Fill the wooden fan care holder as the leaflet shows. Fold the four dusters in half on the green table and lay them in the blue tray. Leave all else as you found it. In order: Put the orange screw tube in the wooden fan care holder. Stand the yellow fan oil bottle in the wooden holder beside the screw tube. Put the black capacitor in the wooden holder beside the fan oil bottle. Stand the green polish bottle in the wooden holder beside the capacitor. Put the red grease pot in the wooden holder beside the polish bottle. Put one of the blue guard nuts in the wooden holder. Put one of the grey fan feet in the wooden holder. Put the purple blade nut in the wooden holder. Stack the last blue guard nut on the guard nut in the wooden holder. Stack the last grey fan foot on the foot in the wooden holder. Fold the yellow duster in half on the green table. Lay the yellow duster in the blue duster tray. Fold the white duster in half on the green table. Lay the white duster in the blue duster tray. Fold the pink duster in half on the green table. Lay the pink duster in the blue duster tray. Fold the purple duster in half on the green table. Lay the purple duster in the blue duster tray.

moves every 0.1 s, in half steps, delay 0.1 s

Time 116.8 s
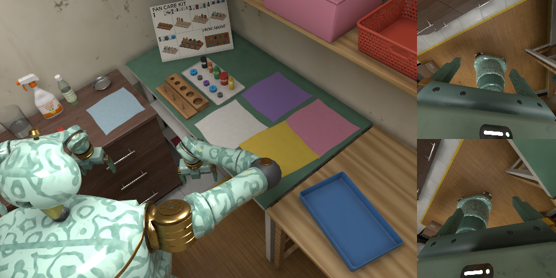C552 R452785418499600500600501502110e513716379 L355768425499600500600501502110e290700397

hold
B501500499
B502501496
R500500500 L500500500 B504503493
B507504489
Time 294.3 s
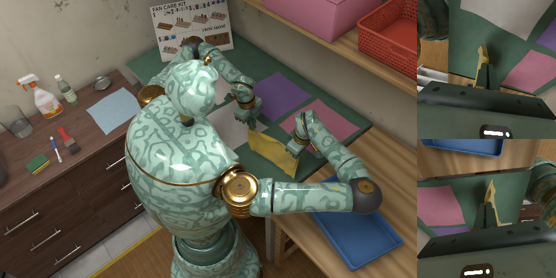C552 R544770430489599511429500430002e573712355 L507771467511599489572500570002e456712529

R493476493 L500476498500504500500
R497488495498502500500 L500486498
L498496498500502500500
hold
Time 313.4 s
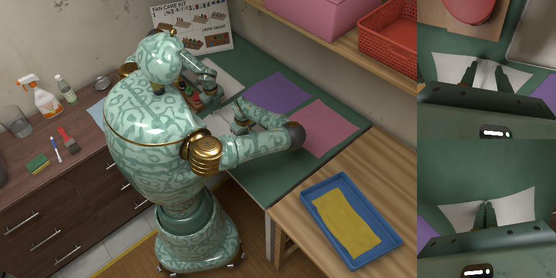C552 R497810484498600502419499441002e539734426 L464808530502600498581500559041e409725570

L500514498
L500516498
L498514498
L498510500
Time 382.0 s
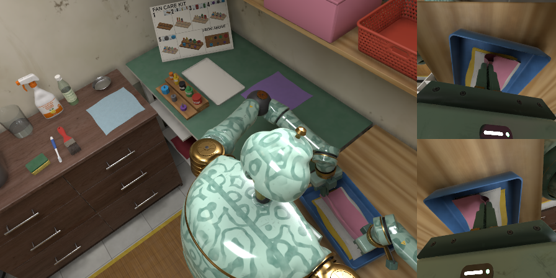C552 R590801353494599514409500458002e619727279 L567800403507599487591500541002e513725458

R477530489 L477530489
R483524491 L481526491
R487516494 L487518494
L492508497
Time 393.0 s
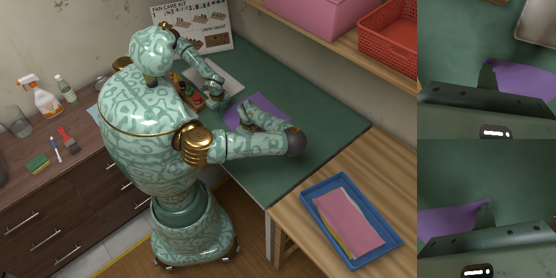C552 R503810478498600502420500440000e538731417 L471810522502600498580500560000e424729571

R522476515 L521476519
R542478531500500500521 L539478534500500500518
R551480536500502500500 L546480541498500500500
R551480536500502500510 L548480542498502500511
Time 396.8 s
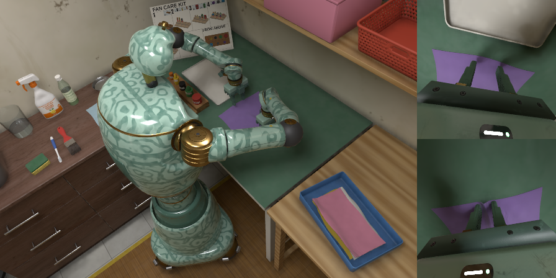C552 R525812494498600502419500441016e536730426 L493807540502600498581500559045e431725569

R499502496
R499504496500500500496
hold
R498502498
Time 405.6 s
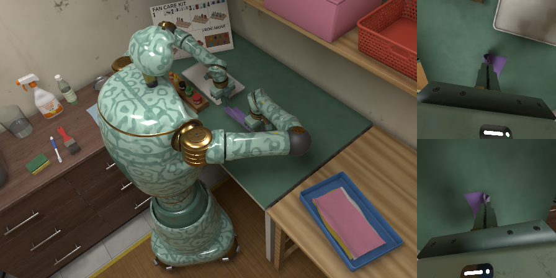C552 R511798481495600507420500440002e540725412 L478798526505600493580500560003e422722573

R471534477 L471532479
R473530480 L473530480
R476526482 L476526482
R482520485 L480520485
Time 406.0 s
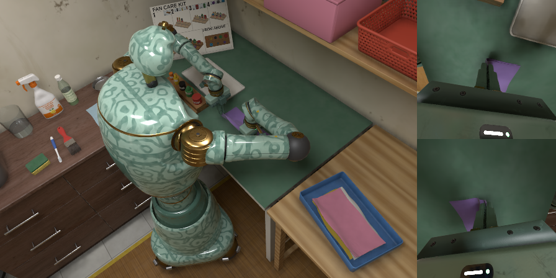C552 R505805477495600507420500440002e539729410 L472805522505600493580500560003e421726573

R485514490 L485516490
R493506495 L493508495
R496502497
hold
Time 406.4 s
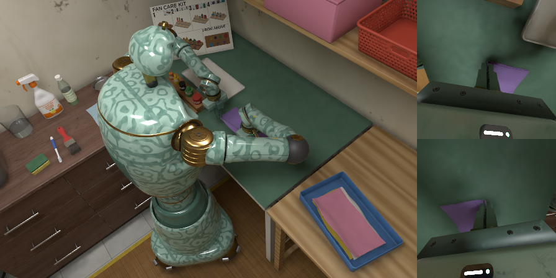C552 R502809474495600507420500440002e538732410 L469809519505600493580500560003e421729573

hold
R496500497500498500512 L494500497500500500512
R493500495500498500528 L491500493500500500527
R489500492500500500500 L489500492
R491500493500500500510 L491498493500500500510
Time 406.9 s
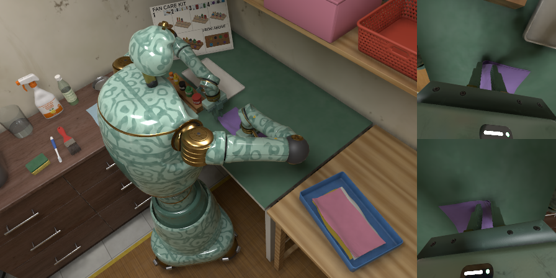C552 R502809474495600507421500439030e538732410 L468809519505600493580500560030e421729573

R493492495502500502500 L495492495
R496482497 L496484497498500498500
R498476498504500503500 L498476498496500497500
R498474498 L498474500496500497500
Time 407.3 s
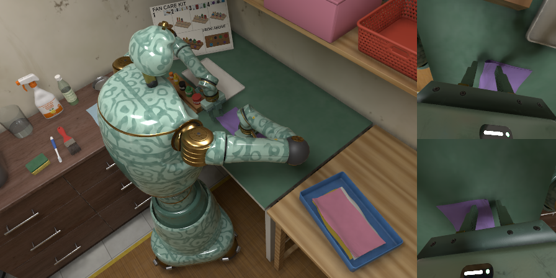C552 R500807473494600508420500439040e539731408 L466807517506600493580500560040e419728574

R500472500502500502500 L498472500
R500474500 L500474500498500498500
R500484500502500500500 L500484500
hold
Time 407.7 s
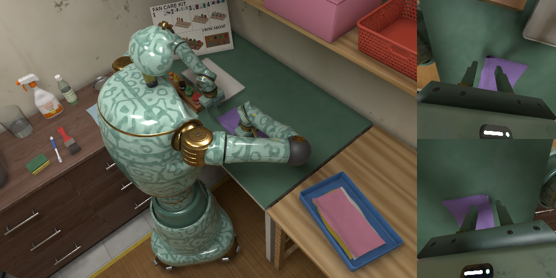C552 R500802473493599509421500439040e539728407 L466802518507599491580500560040e418726575

hold
hold
R498508498 L500508498
R498518498498500500500 L501516496
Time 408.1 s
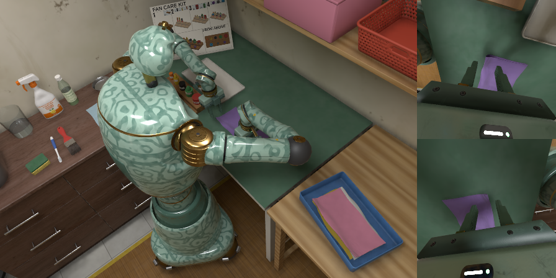C552 R500801473493599510421500439040e539728406 L466801518508599491580500560040e418725575

R498526498 L501526496502500502500
R496532499 L501532496
R496532499500500498500 L503532496
R498528498498500498500 L501530496
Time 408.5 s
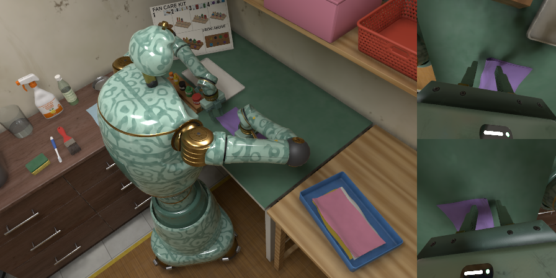C552 R500807472493599509421500439040e539731407 L467807517506599491580500560040e419729574

R498522498 L501522496502500500500
R498516500500500500492 L500516498502500500493
R502508500 L502508500
R504502503500500500487 L502504502500500500493
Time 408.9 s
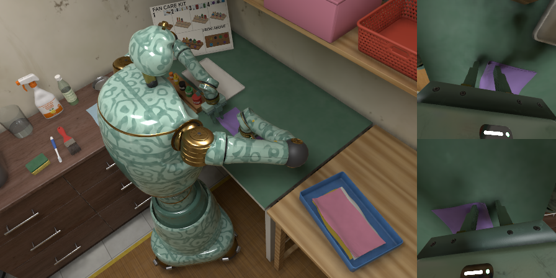C552 R500812473494599508420500439033e538734408 L467812516506600493580499560033e421732572

R504502503 L504504503
R505502505500500500493 L503504505498500502493
R507502505 L505504505
R507502505500500500492 L505504505500500500492
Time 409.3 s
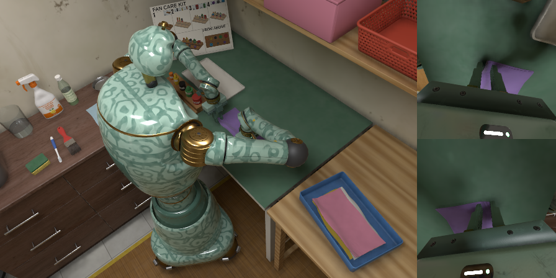C552 R500812473494599508420500439019e538734408 L468811517506599492580500560019e421731572

R507502505 L507504507500500500500
R507502505500500500495 L505504505500500500497
R509502507 L507504507
R511506506 L507504507
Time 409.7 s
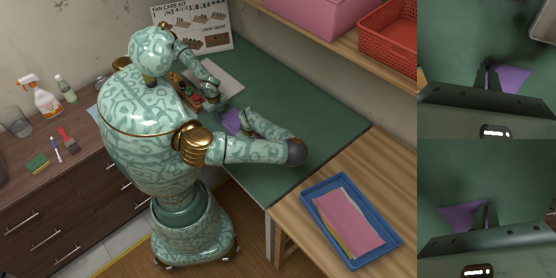C552 R501811474494599508421500439006e538734409 L469811518506600492580500560007e421731572

R508506503500500500495 L507504507
R506502503 L507504507
R506500503 L507502507
hold
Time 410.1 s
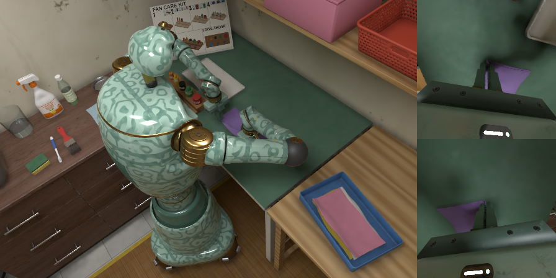C552 R502812475494599508421500439002e538734409 L470811518506600492580500560007e421731572

R504498503 L504500503
L502500502500500500500
L500500502500500500495
hold
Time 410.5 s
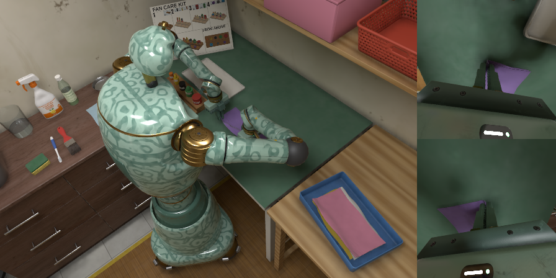C552 R503811475494599508421500439002e538733409 L470811519506600492580500560006e421731572

hold
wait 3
R502484502500502500500 L504484503
R506468503 L505470505
R505462505 L507462505498502500500
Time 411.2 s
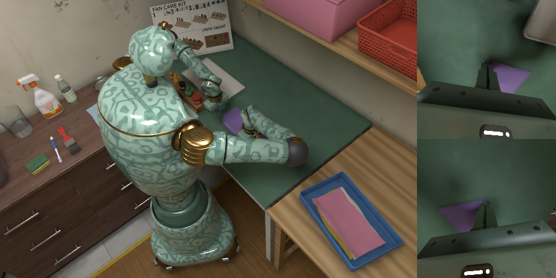C552 R503809475494599508420500440002e538732409 L471809519506600492580500560002e421729573

R507462505502502500500 L509460505
R519454511 L519452511
R530442519502500502500 L528444518498500498500
R533438523 L533440521
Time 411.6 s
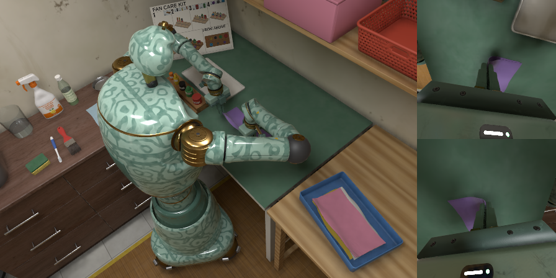C552 R507800477494599509419501441002e540726408 L474800521507599491580500560002e421723574

R533438523 L535438523
R533438523502500500500 L535438521
R534440519 L534440519498500500500
R527446506502502502500 L531444509498502498500
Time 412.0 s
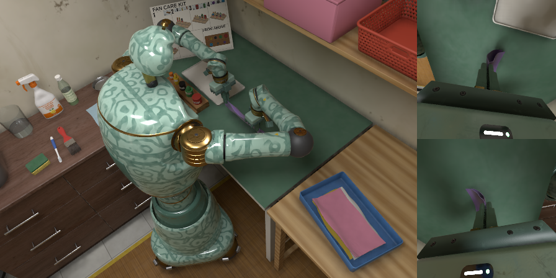C552 R513788482493599510420500441002e541720408 L481788526507599490580500560002e422717574

R519452493502504502500 L527452498498506498500
R516456486500506500500 L526456492500506500500
R514456486500506500500 L526454492500506500500
R516454486500506500500 L526454492498506500500
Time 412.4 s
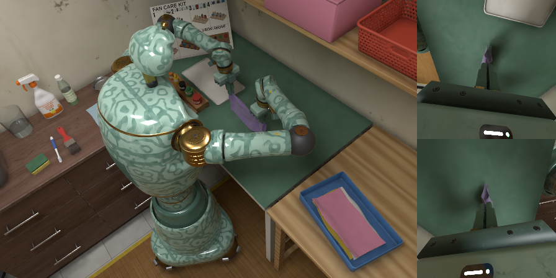C552 R518777481492599511418500443002e541714405 L487777526508599489582500557002e425711573

R514456486502506500500 L526456492498506498500
R514456486502506502500 L524456491500506498500
R514458486500506502500 L522458491500506500500
R509474491500504500500 L515474496
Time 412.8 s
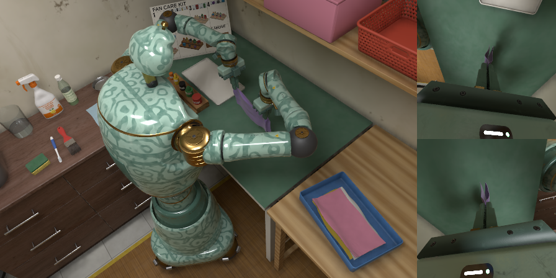C552 R522768479492599513416500446002e541710400 L493768525508599488584500554002e429706571

L504492499
hold
hold
hold
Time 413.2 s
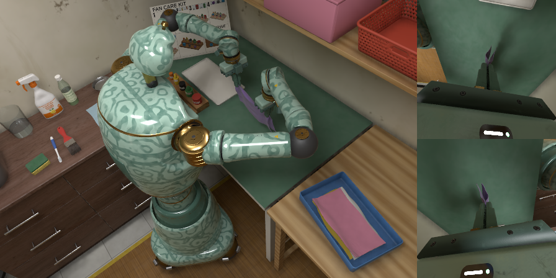C552 R523764478492599513415500448002e541708399 L495764524507599488585500552002e430704570

B500499500
B500494500
B500488500
B500482501
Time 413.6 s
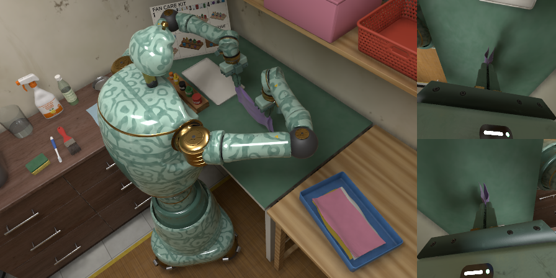C552 R523764477492599513415500448002e541708398 L495764524508599487585500552002e431704569

B500476501
B500470501
B500465500
B500460501
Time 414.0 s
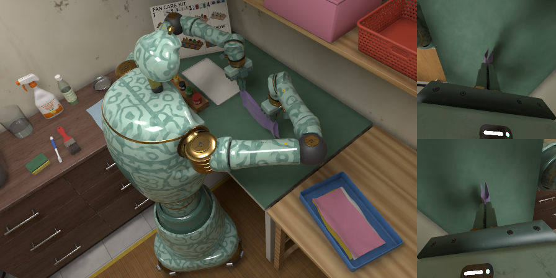C552 R529764469492599513415500447002e547708390 L501764516508599488585500553002e436704561

B500455501
B500450501
L500498498 B500447501
B500445501
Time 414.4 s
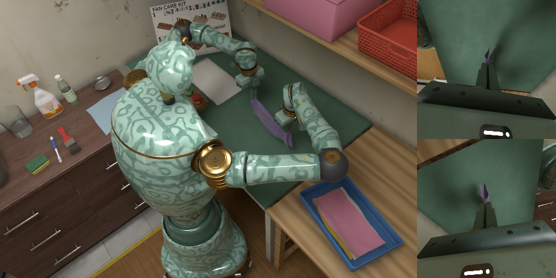C552 R541764454492599513415500447002e559708375 L512764501508599488585500553002e448704546

B500442501
B500440501
B500438502
B500438502
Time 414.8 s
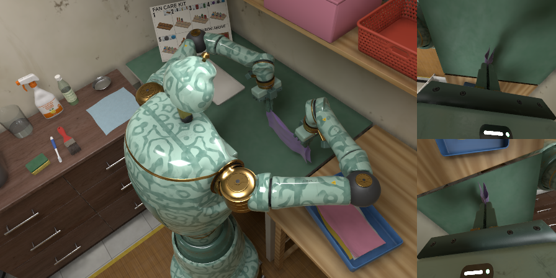C552 R556764435492599513415500447002e574708356 L527764481508599488585500553002e462704526

B500438501
B500439501
B500440501
B500442501
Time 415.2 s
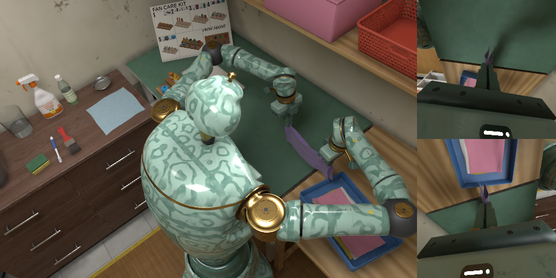C552 R572764413492599513415500447002e591708335 L543764460508599488585500553002e478704504

B500445501
B500449501
B500452501
B500456501
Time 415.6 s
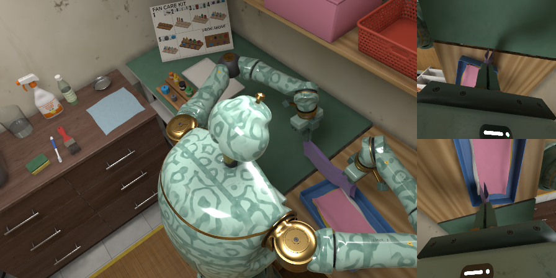C552 R588764393492599513416500446002e608708312 L559764439508599488584500554002e495704481

B500460501
B500465501
B500471501
B500477500
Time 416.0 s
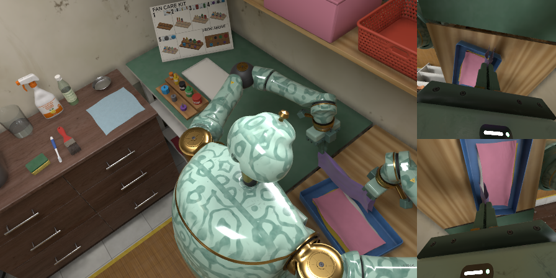C552 R597764381492599513416500446002e616708303 L568764427508599488584500554002e503704472

B500483500
B500489500
hold
hold
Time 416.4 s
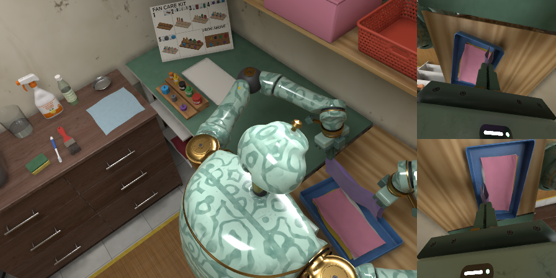C552 R602764375492599513416500446002e621708297 L573764421508599488584500554002e507704465

hold
hold
hold
hold
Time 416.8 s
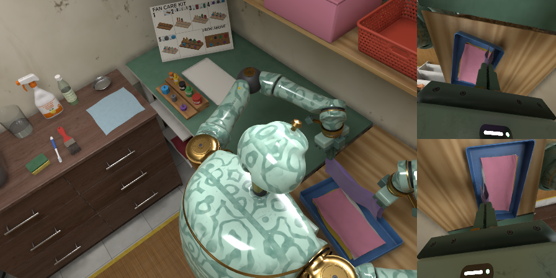C552 R602764375492599513416500446002e621708297 L573764421508599488584500554002e508704465

hold
R503502490500504500500 L507502493500504500500
R510508477500506500500 L519506485500506500500
R514512464500510500500 L530512474500510500500
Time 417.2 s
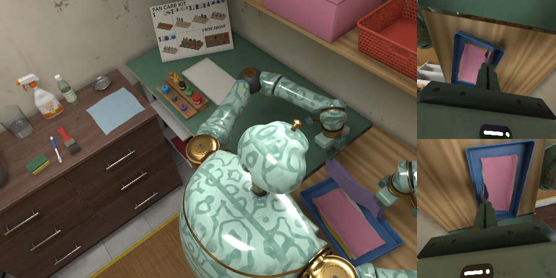C552 R602765374492599513415500447002e621708296 L573765421508599488585500553002e508704465

R516514458500514500500 L537514471500512498500
R519516456500514500500 L539516469500512498500
R518520458498512500500 L537516471500512498500
R513528470498510500500 L528526478500510500500
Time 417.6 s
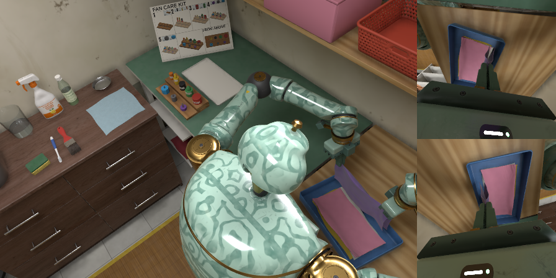C552 R606768366493599514411500454002e620710286 L581768415507599487589500546002e516706460

R504536484 L516534486500506500500
R493542491 L501540492
R483542491 L489542492
R474538488 L475542488
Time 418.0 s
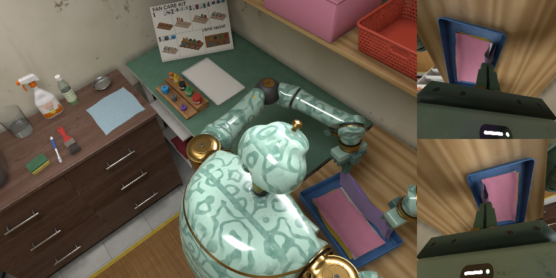C552 R607776362494599513409500458002e619714282 L585775411506599487591500542002e521710456

R468536485 L468538485
R466536483 L464536484
R468536485 L466536485
R468536485 L466538485
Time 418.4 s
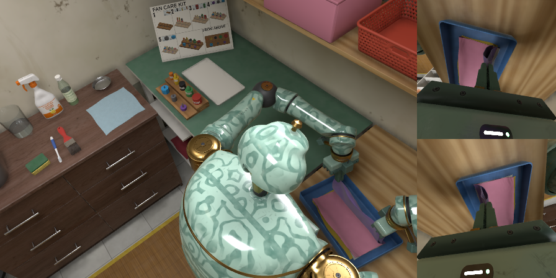C552 R601784359494599513409500458002e618718281 L579783409506599487591500542002e519715458

R468538485 L468538485
R468538485 L468538485
R468536485 L468538485
R468536485 L466538485
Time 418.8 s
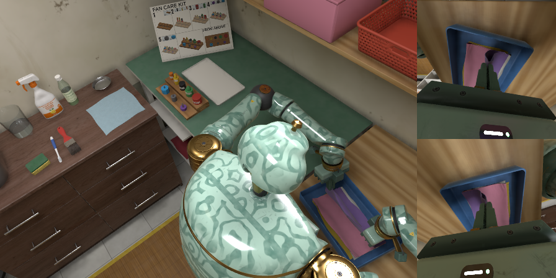C552 R594792356494599513409500458002e617722280 L572792405506599487591500542002e517720459

R468536485 L468536485
R472536488 L470536485
R475532488 L475532488
R481524491 L481526491
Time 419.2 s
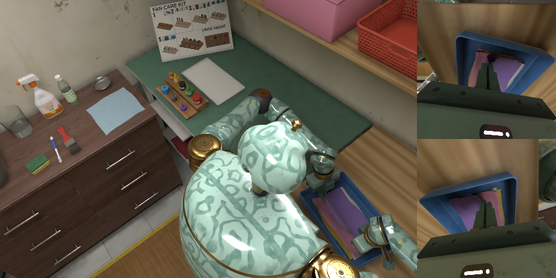C552 R588800353494599513409500458002e617727280 L565800402506599487591500542002e515725460

R485516494 L485518494
R492508497
hold
hold
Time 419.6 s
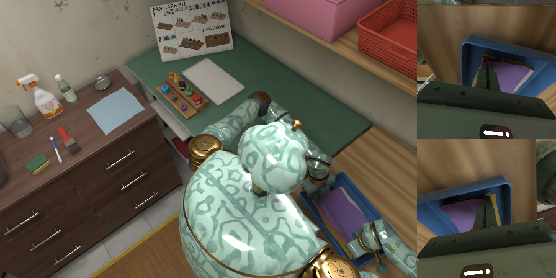C552 R585804351494599513409500458002e616729280 L562805401506599487591500542002e514728460

L500500500
hold
R498500498500500500510 L498500500500500500510
R496500497 L496498497
R494500497500500500517 L492498497500500500512
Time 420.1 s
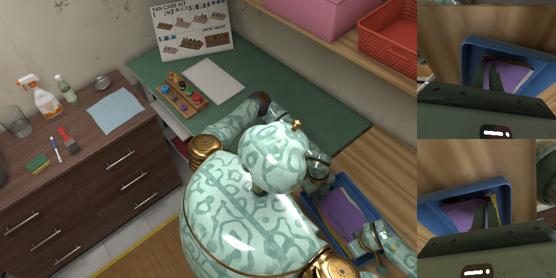C552 R585805351494599513409500458012e616729280 L562805401506599487591500542012e514728460

R492498497 L492500497
R492492497 L494494497
R494484497 L496484497
R500468500500500500504 L498466500500500500504
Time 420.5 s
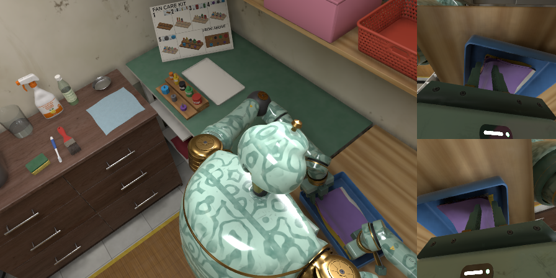C552 R583804350494599513409500458025e616729280 L561804400506599487591500542024e513728460

R504452503 L502450500
R506442503e505468495 L506442503
R506438503e505466495 L508440503
R506442503500498500517e505466495 L497442510500498500517
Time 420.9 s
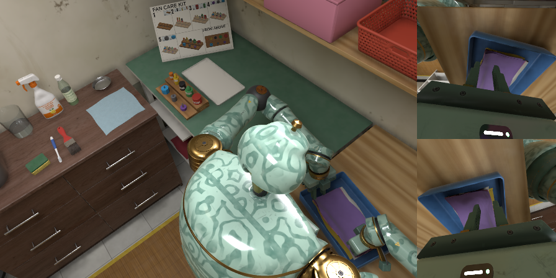C552 R584793351494599513409500458029e617725279 L562793401506599487591500542028e513722461

R504450501500494500500 L476450525500496500500
R502454498500492500516 L460454534500492500517
R502456498500492500500 L456456536500490500500
R504456499500492500516 L458456534500492500515
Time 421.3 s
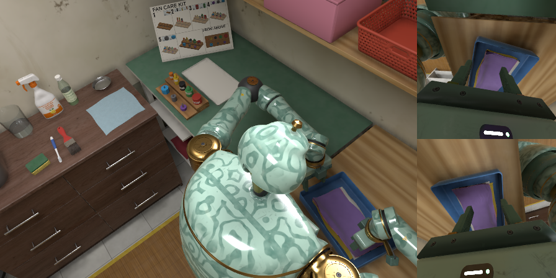C552 R585782351493599513411500454062e617718277 L556782406507599487589500546062e507715466

R504456499500490500500 L458456536500492500500
R504456499500490500516 L458456536500490502517
R502456498500490500500 L456456536500490502500
R503458496500492500516 L458456536500492500515
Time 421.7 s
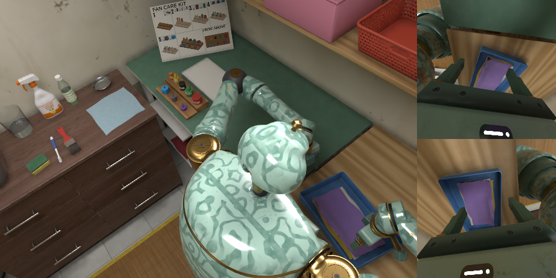C552 R587772351493599513414501448094e617714276 L547773414508599487586500552094e495709472

R505458497500492500500 L458458536500492500500
R502466498498494500500 L468466527500492502500
R500482500500496500500 L484484514
hold
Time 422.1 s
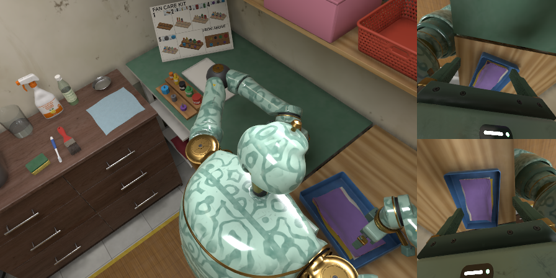C552 R587764350492599513417501444110e616709275 L539765421509599487582500557109e481705475

L500500498
hold
hold
R500500500 B499500500
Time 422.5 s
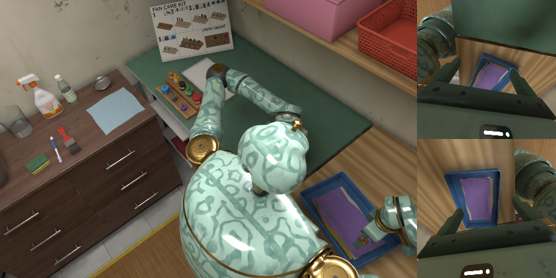C552 R587765350492599513418501443110e616710275 L539765420508599487582500557109e481705475

B493500500
B481500500
B466500500
B454500500
